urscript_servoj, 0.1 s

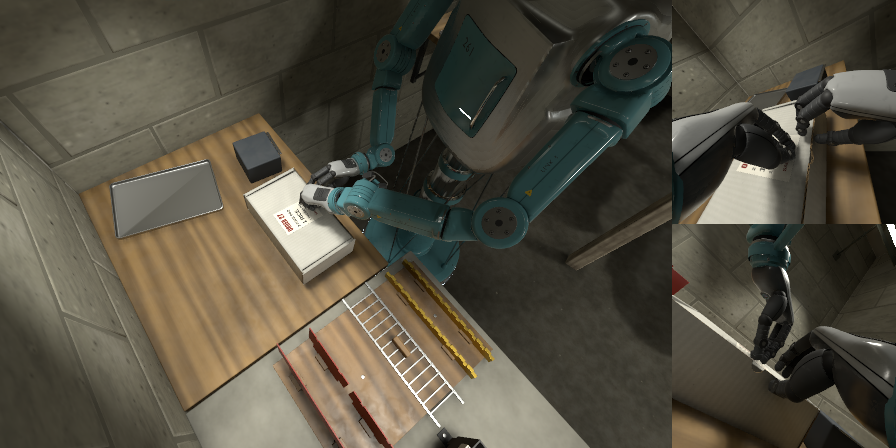R joints 29 7 -89 57 105 67 -49, 480 -6 86, 80 14 -59, 59 6 81, 15, tips 15 32 124, 21 61 125, 4 62 126. L joints 46 24 -74 72 55 -27 11, 501 39 93, -2 -25 -97, -79 60 -14, 0, tips 15 -44 124, 22 -55 125, 4 -48 124. Torso joints 443. Base. Camera 665 520 899, -22 -44 -87, -94 33 6
servoj([0.5133, 0.1212, -1.5581, 0.9944, 1.8297, 1.1616, -0.8615]) # right
rq_move(215) # right
set_thumb([0.015, 0.032, 0.124]) # right
set_index([0.021, 0.061, 0.125]) # right
set_middle([0.004, 0.062, 0.126]) # right
servoj([0.8042, 0.4223, -1.2835, 1.2625, 0.9614, -0.4765, 0.1974]) # left
rq_move(255) # left
set_thumb([0.015, -0.044, 0.124]) # left
set_index([0.022, -0.055, 0.125]) # left
set_middle([0.004, -0.048, 0.124]) # left
set_torso([0.443])
set_base([0.000, 0.000, 0.0000])

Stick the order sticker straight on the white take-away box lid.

servoj([0.5135, 0.1199, -1.5580, 0.9919, 1.8295, 1.1613, -0.8604]) # right
rq_move(216) # right
set_index([0.021, 0.062, 0.125]) # right
servoj([0.8015, 0.4242, -1.2856, 1.2628, 0.9711, -0.4759, 0.1940]) # left
set_thumb([0.014, -0.046, 0.123]) # left
set_index([0.021, -0.052, 0.124]) # left
set_middle([0.004, -0.050, 0.125]) # left
set_base([0.000, 0.000, -0.0003])
